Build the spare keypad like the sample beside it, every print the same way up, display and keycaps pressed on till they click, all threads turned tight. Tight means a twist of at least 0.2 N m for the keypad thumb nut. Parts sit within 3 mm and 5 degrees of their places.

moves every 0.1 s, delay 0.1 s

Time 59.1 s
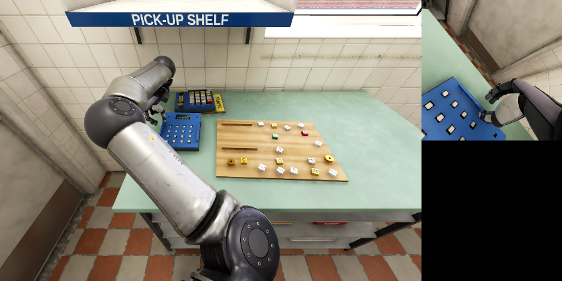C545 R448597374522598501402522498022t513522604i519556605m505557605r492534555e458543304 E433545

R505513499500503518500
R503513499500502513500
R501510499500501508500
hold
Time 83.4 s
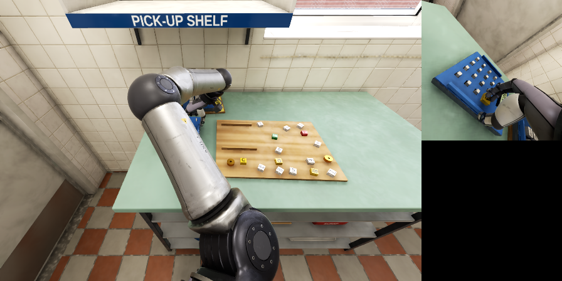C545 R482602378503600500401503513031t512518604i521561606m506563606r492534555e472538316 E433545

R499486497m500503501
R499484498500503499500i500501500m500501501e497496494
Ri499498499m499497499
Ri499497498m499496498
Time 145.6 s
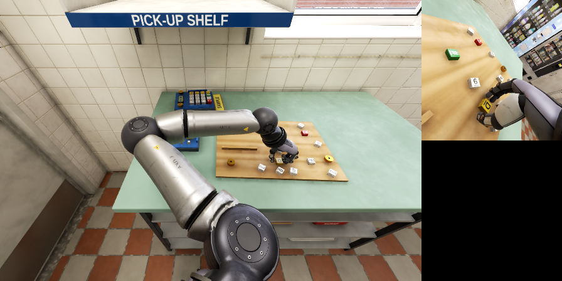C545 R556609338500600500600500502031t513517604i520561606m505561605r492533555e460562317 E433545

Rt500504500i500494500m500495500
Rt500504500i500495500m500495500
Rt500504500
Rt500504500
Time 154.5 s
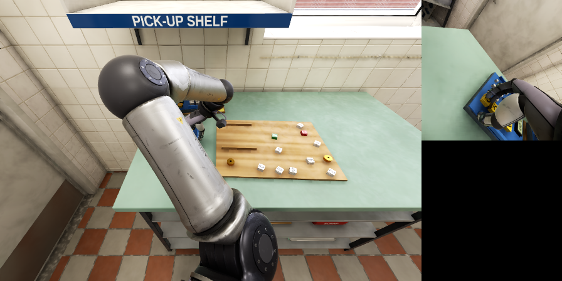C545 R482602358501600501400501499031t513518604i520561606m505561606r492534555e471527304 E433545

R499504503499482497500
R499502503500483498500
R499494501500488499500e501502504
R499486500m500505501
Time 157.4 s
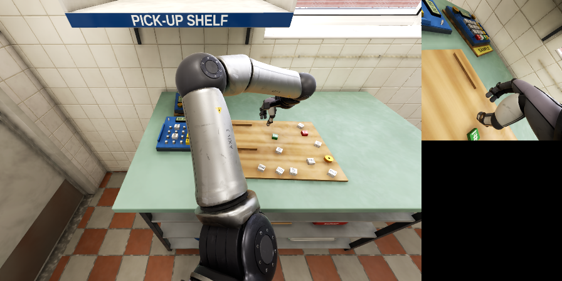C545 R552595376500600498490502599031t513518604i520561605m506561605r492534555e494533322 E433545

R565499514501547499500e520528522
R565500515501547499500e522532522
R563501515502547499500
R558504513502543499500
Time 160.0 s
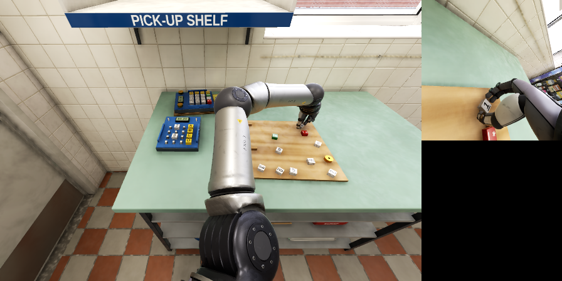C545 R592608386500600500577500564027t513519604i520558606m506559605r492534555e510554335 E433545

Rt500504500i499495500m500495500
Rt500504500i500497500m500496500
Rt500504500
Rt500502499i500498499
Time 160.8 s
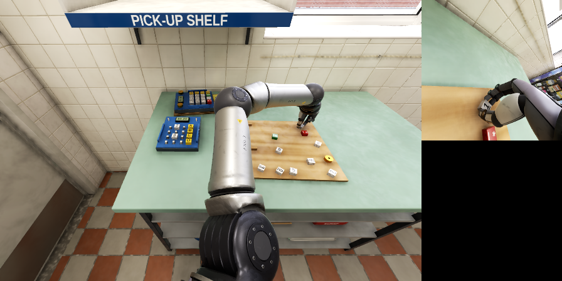C545 R592608386500600500577500564016t513524604i520552605m505553605r492534553e510554335 E433545

R499483499i499494498r500500498
R491470499500502500500m500495498r500500498e489497499
R476460498500504500500r500500498
R456460497500507500500
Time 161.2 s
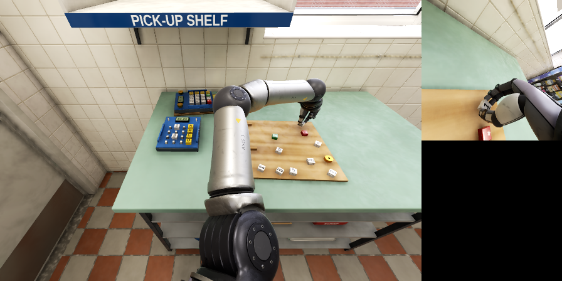C545 R591603386500600500577500564016t513524604i520552605m505553605r492534551e509553334 E433545

R434469497500508499500i499494499r500500498
R418481496500509500500e425500484
R409491495499509500500e420509479
R405497495499509500500r500501499e422517474
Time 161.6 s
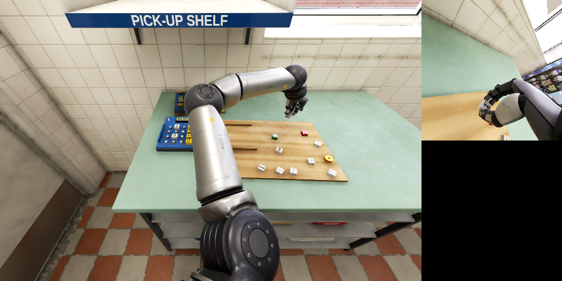C545 R572594385500600501582499557016t513524604i520552606m505553605r492534549e493551332 E433545

R405500495499508500500e426522469
R405501494499508500500e432525465
R405501494500509500500r499501499e440527463
R405501494500510501500e447528461
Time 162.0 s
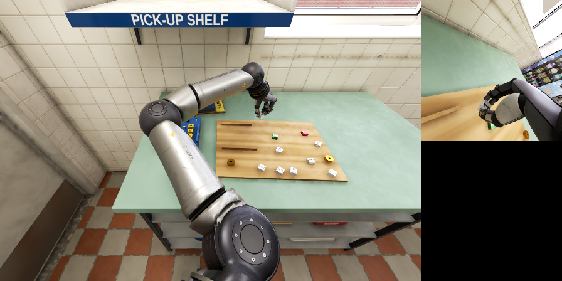C545 R543593384501600500587499549016t513524604i520552606m505553605r492535548e470556323 E433545

R405500494500512501500e456530463
R405500494499513501500
R406500495499515500500
R406500495500516500500e478518472
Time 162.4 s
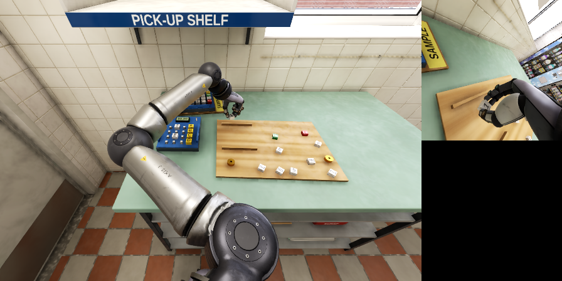C545 R514594382500600500592500538016t513524604i520552606m505553605r491536547e455565311 E433545

R406499495500517500500e485515480
R406499494500518500500e490510485
R406500494500519500500e496504494
R411502494500518500500e501499501
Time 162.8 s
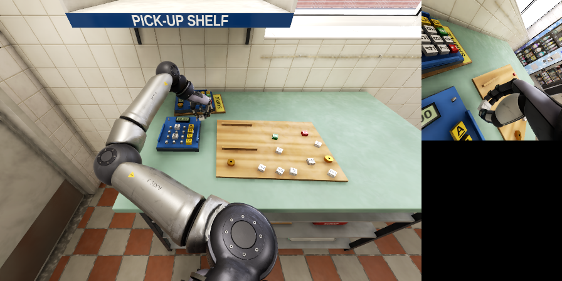C545 R481595380500600500598500519016t513524604i520552606m505553605r491536547e448571302 E433545

R419506495500517500500e506494508
R435511495500514501500e507491511
R457516497500510501500
R476516498
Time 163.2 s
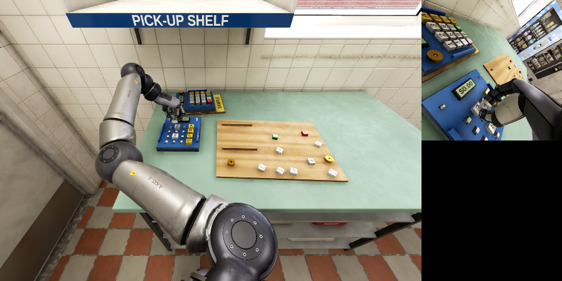C545 R461597379501600500600499504016t513524604i520552606m505553605r491536547e449570304 E433545

hold
R496506499
hold
hold
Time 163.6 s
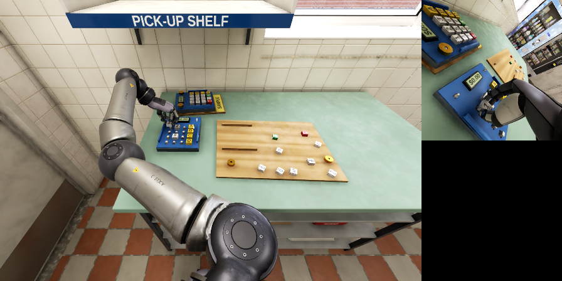C545 R456601379500600500600500501016t513524604i520552606m505553605r491536547e450570305 E433545

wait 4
R501498498
hold
hold
R501498499
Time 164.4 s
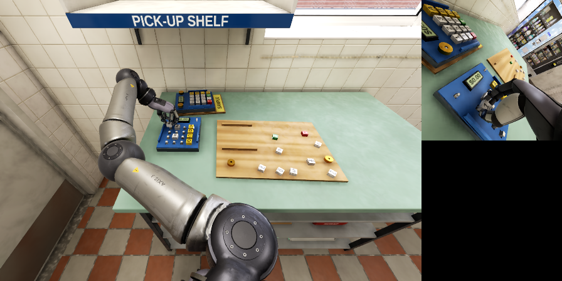C545 R456601379500600500600500501016t513524604i520552606m505553605r491536547e450570305 E433545

hold
Rt500510498i499493498m500496499
hold
hold
R501501499500501500500
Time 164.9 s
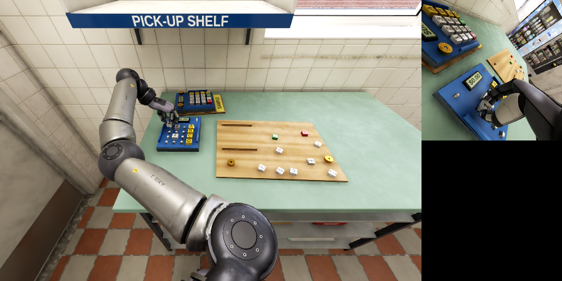C545 R456601379500600500600500501016t512524604i520551606m505553605r491536547e450570305 E433545

R502503499
R502505499
R502506499
R501506499
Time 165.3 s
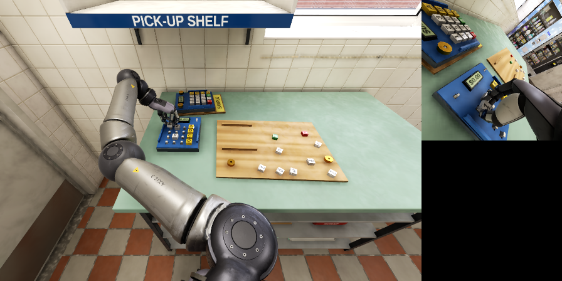C545 R457601379500600500600500500016t512524604i520551606m505553605r491536547e450570305 E433545

R500505499
R500503499
hold
Rt502511497i499494498
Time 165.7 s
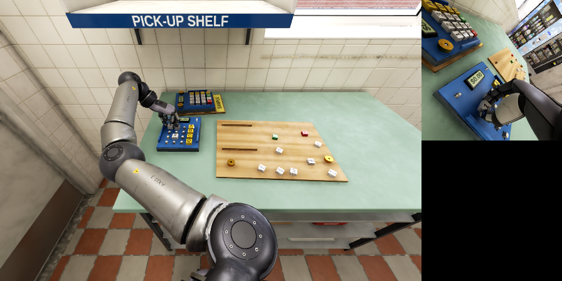C545 R457603379500600500600500500016t512523604i519551606m505552605r491536547e450571305 E433545

hold
hold
R500498499
R500497499501501500500
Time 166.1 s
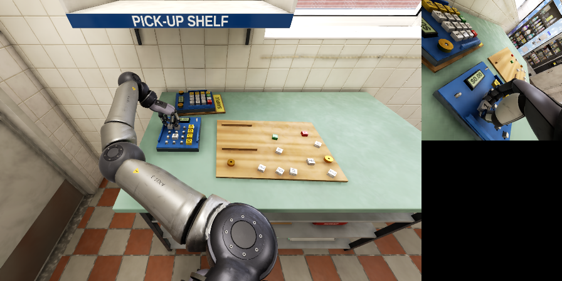C545 R457603379500600500600500500016t512524604i519551606m505552605r491536547e450571305 E433545

R501496499501505500500
R501496499501509500500
R501498499500509500500
R501502499e505494506
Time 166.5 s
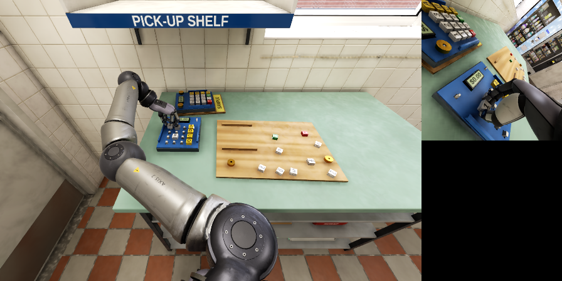C545 R457603379500600500600500494016t512524604i519551606m505553605r491536547e451570307 E433545

hold
hold
hold
hold
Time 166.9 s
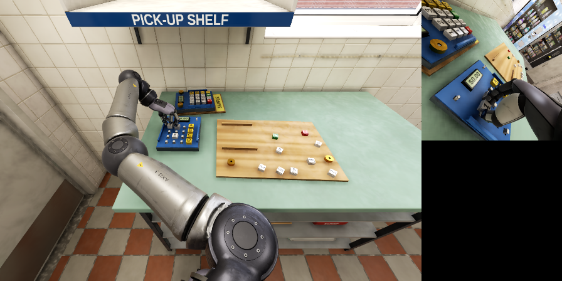C545 R457603379500600500600500491016t512524604i519551606m505552605r491536547e452568307 E433545

hold
R501501499t501508498i500495498m500497499
Rt500503500i500498500m500499500
Rt500499500i500501500m500501500
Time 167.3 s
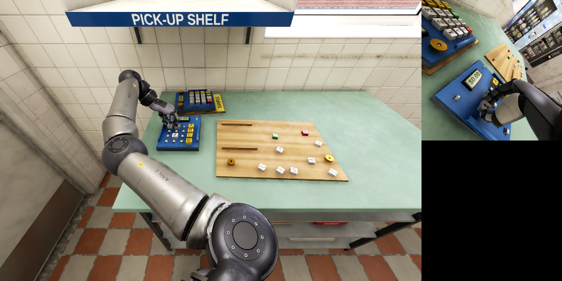C545 R457603379500600500600500491016t512523605i520551605m505552605r491536547e452568307 E433545

R500500499t500499500i500503500m500503500
Rt500498499i500505500m500504500
R500498499t500497499i500506500m500506500
R501495499t501495500i500511501m500510501r500499504
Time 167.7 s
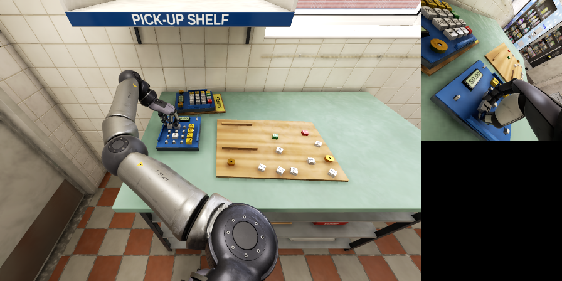C545 R457603379500600500600500491020t512520604i520552605m505554604r491536547e452568307 E433545

R502492499t501497500i500512500m500510501
R502489499t500499500i500512500m500508501r500499505
R501488499i500505500m500502500r501499504
Ri500498500m500498500r501499504
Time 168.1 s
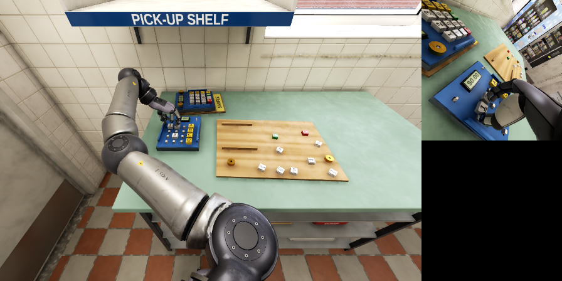C545 R457601379500600500600500491035t513517604i519565605m505564605r491535552e452567307 E433545

hold
hold
hold
hold
R490500497500488503500
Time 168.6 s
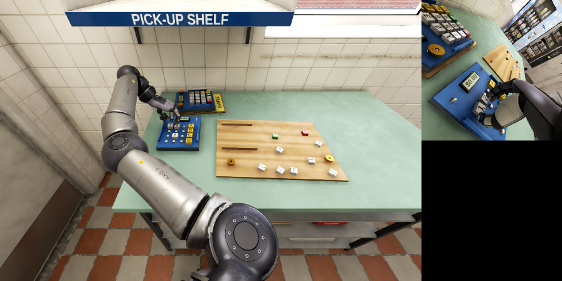C545 R457599379500600500600500491032t512517604i519562605m505561605r492534555e452566308 E433545

R481502496500478504500
R480505495500477504500
R487507496
R495507498
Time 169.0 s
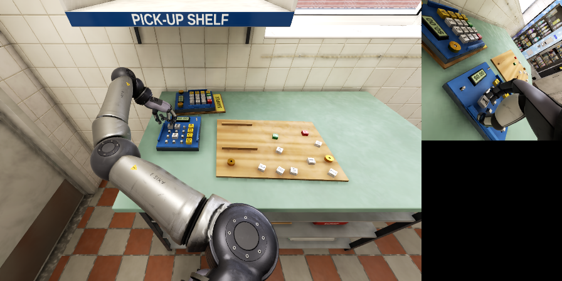C545 R452600378497600499599503511032t512517604i519562605m505561605r492534555e449566302 E433545

R499506499500499501500
R500503500500506500500
R500502501500512500500
R500502501500512500500
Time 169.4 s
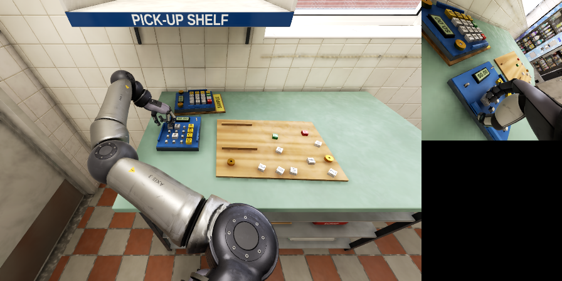C545 R451602378497600500599503510032t512517604i519561605m505561605r492534555e448567302 E433545

R500502501500509501500i501500501
R499499500i501500501
R499495499
R499490499m500500501
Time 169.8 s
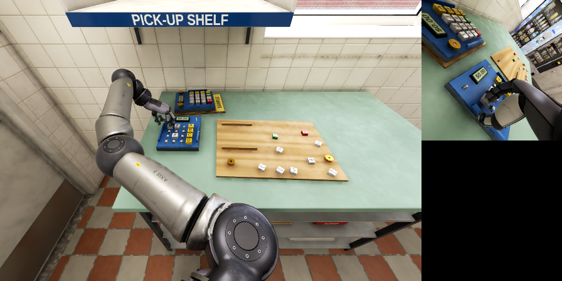C545 R451601379496600500600504501031t512517604i520561606m505561605r492534555e451566306 E433545

R500486499
R501486499
Re501500503
Rm500500499
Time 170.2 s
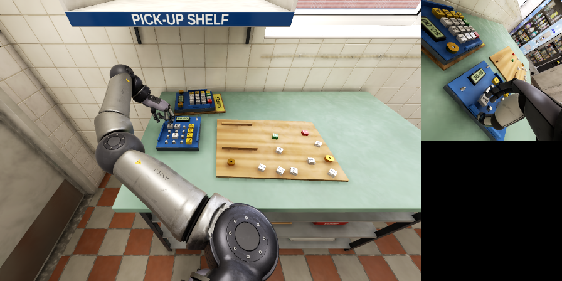C545 R451598379496600500600504500031t512517604i520561606m505561606r492534555e451564306 E433545

hold
hold
hold
R500503498
R500507498
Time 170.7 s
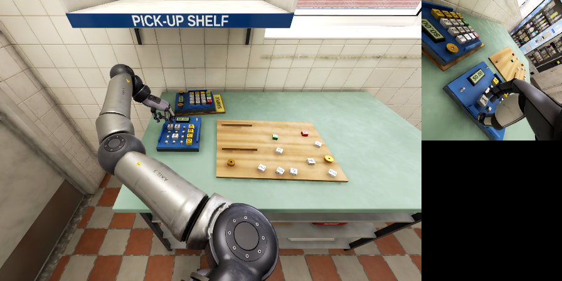C545 R451598379496600500600504500031t512517604i520561606m505561605r492534555e451566306 E433545

R500511498
R500512499
R500513499
R501514499
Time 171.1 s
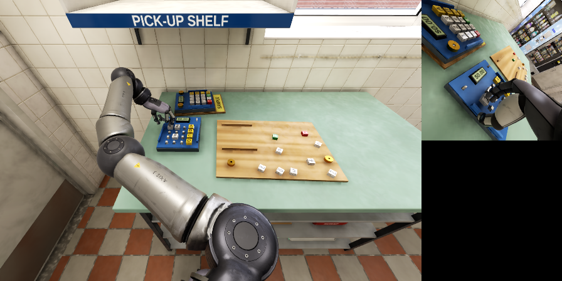C545 R451602378496600500600504500031t512517604i520561606m505561605r492534555e451568306 E433545

R500515499
R500519499i499501500
R498519499i499502500m500501501
Ri499503501
